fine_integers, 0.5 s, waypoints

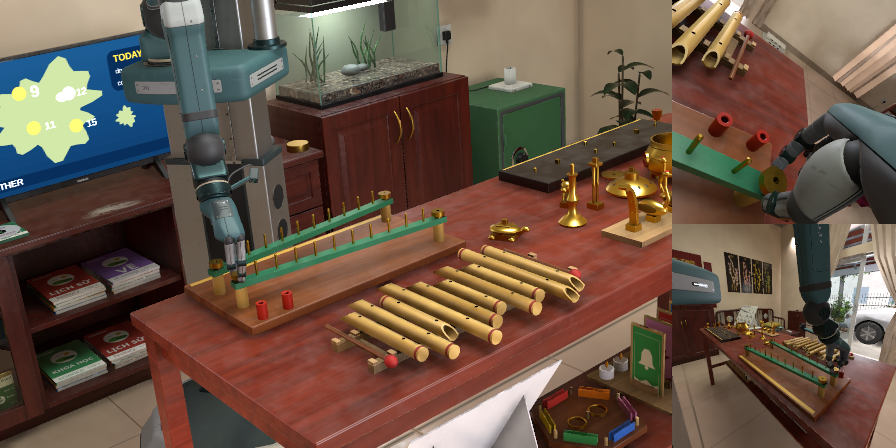R 487 308 872, 0 0 -100, 83 56 0, 11, tips 11 29 124, 19 65 126, 7 45 69. Base. Camera 1891 1069 1551, -87 -34 -36, -33 94 -10
48676,30829,87173,-14701,-27752,14,1106,1064,2855,12441,1880,6469,12568,662,4454,6931,0,0,0

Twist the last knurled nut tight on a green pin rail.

48651,30826,87196,-14701,-27745,20,1812,1450,2362,12421,1599,6962,12555,662,4451,6851,-1,0,5
